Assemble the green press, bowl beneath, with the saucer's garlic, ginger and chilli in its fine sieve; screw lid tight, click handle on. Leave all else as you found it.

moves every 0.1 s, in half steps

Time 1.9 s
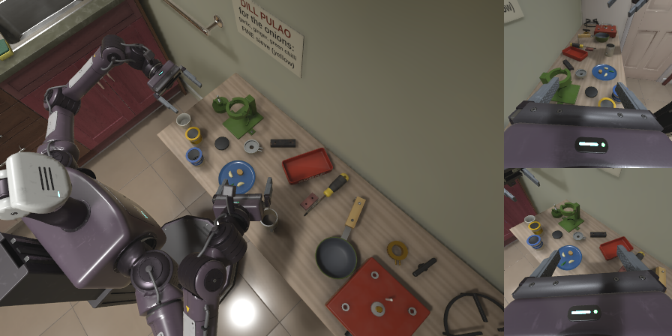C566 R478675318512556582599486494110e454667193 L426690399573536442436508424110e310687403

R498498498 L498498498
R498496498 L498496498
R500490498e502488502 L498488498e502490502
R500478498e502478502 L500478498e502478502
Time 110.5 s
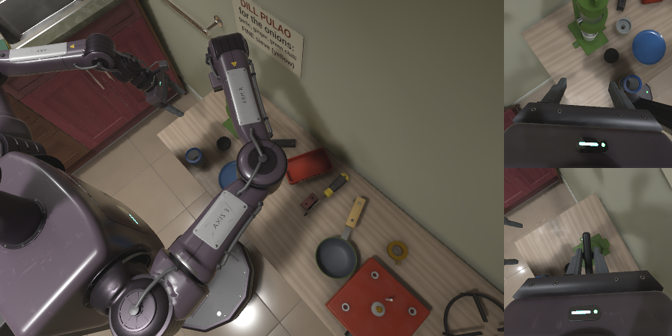C566 R462685404488590541596500528021e490624304 L417696399546589502505500400081e316616377

R499508496
R497506494
R497506496
R498506500
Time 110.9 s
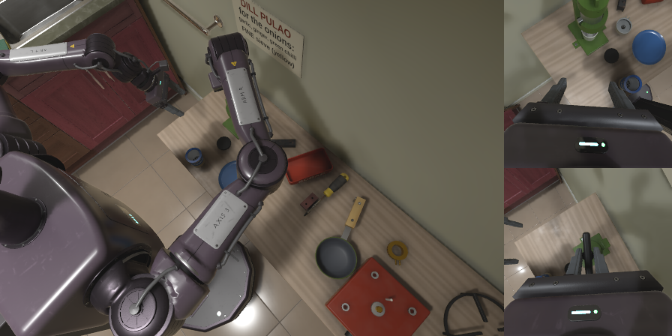C566 R462685404488590541596500528021e490624304 L417697400546589502505500400081e316616377

R500506500
hold
hold
R500506498
R499506496
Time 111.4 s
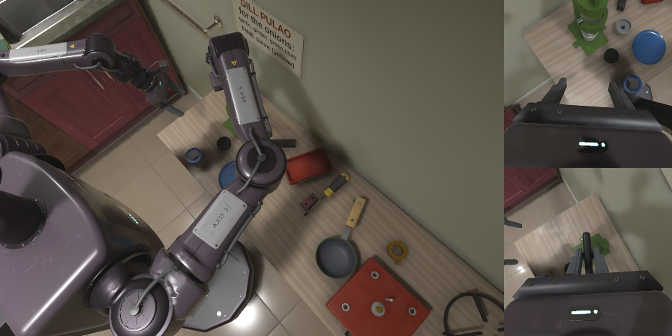C566 R463685404488590541596500528021e490623305 L417696400546589502505500400081e316616377

R499506494
R499506492
hold
hold
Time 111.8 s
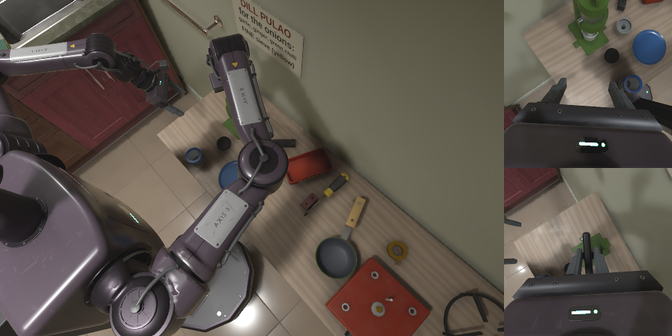C566 R462686404488591541596500528021e490624304 L417697400546589502505500400081e316616377

R499500496
R499504496
R499506496
R499506496
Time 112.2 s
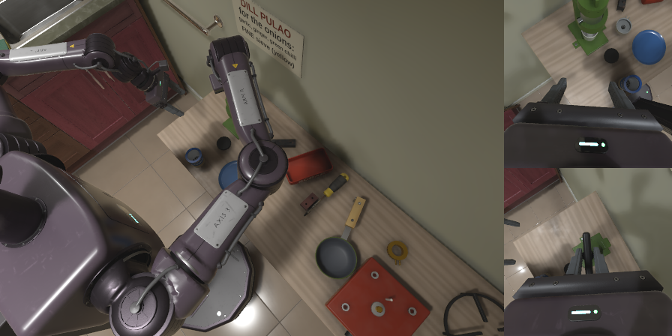C566 R462687404488590541596500528021e490625304 L417696400546589502505500400081e316616377

R499508496
R501510496500500502500
hold
R501510496500500500500
hold
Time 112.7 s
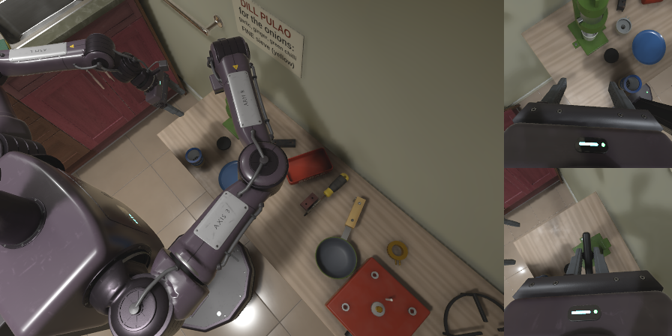C566 R462687404488590542596500528021e491625304 L417696400546589502505500400081e316616377

hold
R501508496
hold
R502498498
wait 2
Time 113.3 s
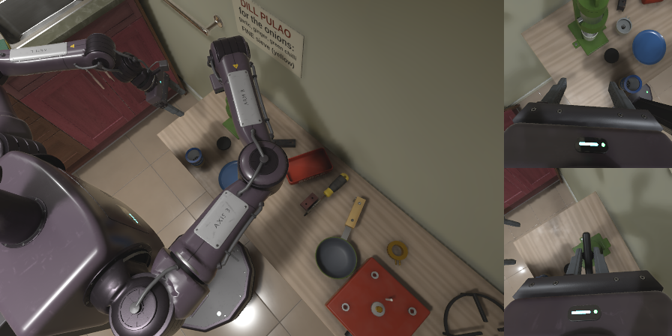C566 R463687404488590541596500528021e490625304 L418697400546589502505500400081e316616377

R499500496502500500500
hold
R499502496
R500510498
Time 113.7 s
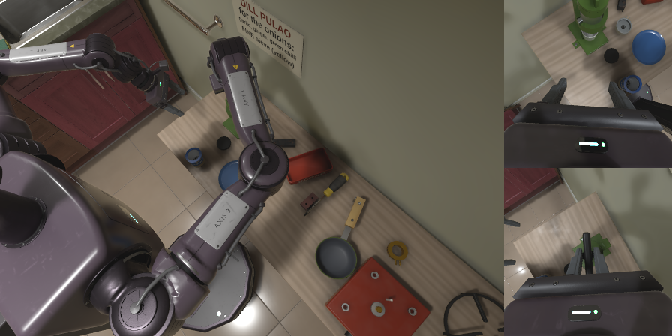C566 R462687404488590542596500528021e491625304 L417696400546589502505500400081e316616377

R500516498
R500524500
R500526500
hold
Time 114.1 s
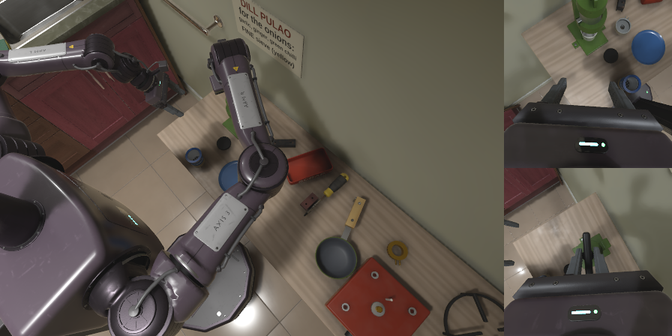C566 R462687404488590543596500528021e490625304 L417696399546589502505500400081e316616377

hold
R500516500
R500506498
R500496498
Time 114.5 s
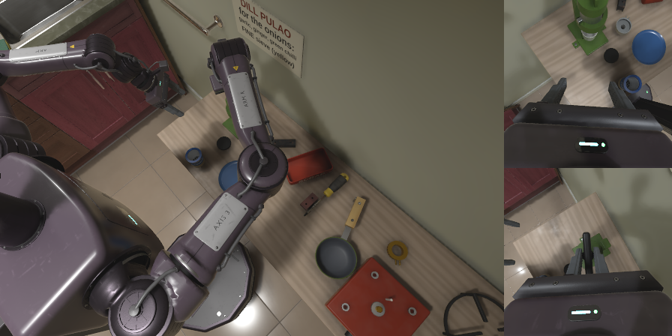C566 R462687404488590542596500528021e490625304 L417697400546589502505500400081e316616377

R499488496
R499486496
hold
hold
